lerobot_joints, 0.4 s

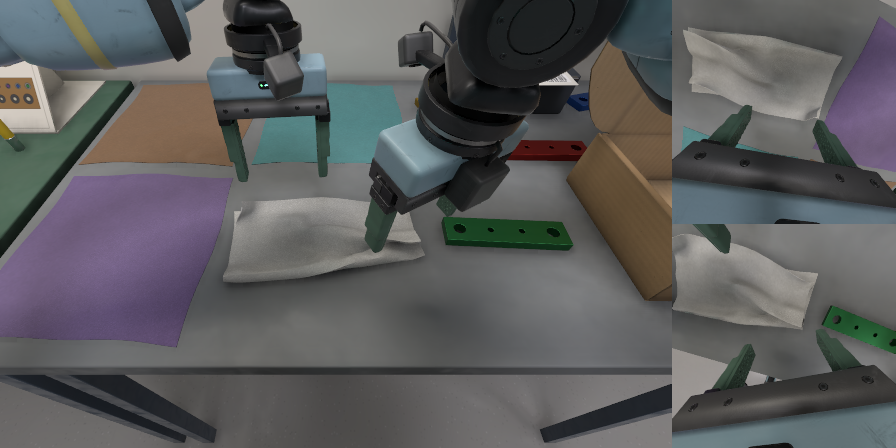R joints 153 30 -102 116 108 -77 52, 443 -80 89, 12 7 -99, 51 -86 -1, 86. L joints 136 18 -90 81 108 -98 -110, 532 65 84, -13 -1 -99, -9 100 0, 86. Torso joints 310. Base. Head 0 50. Camera 221 0 346, 64 0 -77, 0 -100 0
{"right_j1.pos": 152.6, "right_j2.pos": 30.3, "right_j3.pos": -102.4, "right_j4.pos": 116.3, "right_j5.pos": 107.8, "right_j6.pos": -76.8, "right_j7.pos": 52.0, "right_grip.pos": 78, "left_j1.pos": 135.9, "left_j2.pos": 18.2, "left_j3.pos": -90.0, "left_j4.pos": 81.3, "left_j5.pos": 108.4, "left_j6.pos": -98.4, "left_j7.pos": -110.3, "left_grip.pos": 78, "t1.pos": 310.2, "forward.pos": 0.0, "left.pos": 0.0, "turn_left.pos": 0.0, "pan.pos": 0.0, "tilt.pos": 49.9}

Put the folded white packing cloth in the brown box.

{"right_j1.pos": 152.6, "right_j2.pos": 21.1, "right_j3.pos": -102.4, "right_j4.pos": 113.2, "right_j5.pos": 107.1, "right_j6.pos": -75.5, "right_j7.pos": 67.8, "right_grip.pos": 76, "left_j1.pos": 134.4, "left_j2.pos": 14.0, "left_j3.pos": -89.9, "left_j4.pos": 78.5, "left_j5.pos": 107.6, "left_j6.pos": -97.7, "left_j7.pos": -109.1, "left_grip.pos": 75, "t1.pos": 310.2, "forward.pos": 0.0, "left.pos": 0.1, "turn_left.pos": 0.0, "pan.pos": 0.0, "tilt.pos": 50.0}
